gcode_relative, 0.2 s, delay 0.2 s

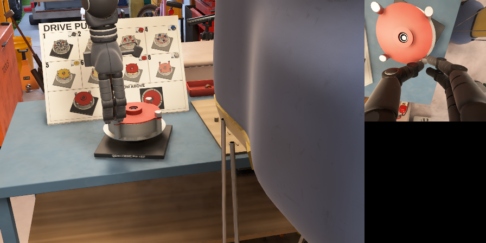R 542 289 119, 0 -1 -100, -100 -1 0, 4, tips 0 -14 176, 15 13 178, -15 13 178. Camera -428 410 534, 87 -26 -42, -30 -95 -2

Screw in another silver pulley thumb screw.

G91 G1 X-1.8 Y-2.2 Z-0.4 A0.0 B-0.1 C22.1 S4.3
